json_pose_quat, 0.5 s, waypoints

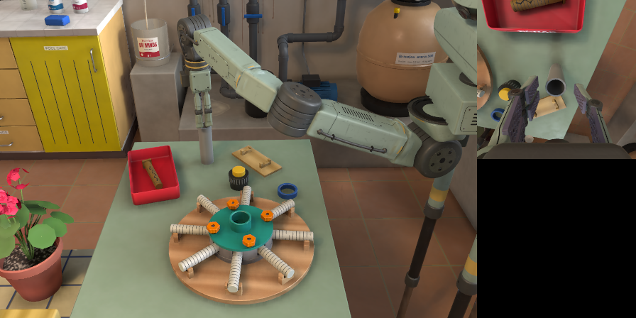R 795 -196 158, 0 0 -100, 30 -95 0, 57. Base. Camera 626 929 775, 5 -83 -56, -100 -4 -2
{"arm": {"position": [0.795, -0.196, 0.158], "rotation": [0.001, -0.988, -0.152, 0.001], "gripper": 0.057}, "base": [0.000, 0.000, 0.000]}

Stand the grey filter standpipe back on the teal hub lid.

{"arm": {"position": [0.789, -0.196, 0.103], "rotation": [0.000, -0.988, -0.152, -0.001]}}
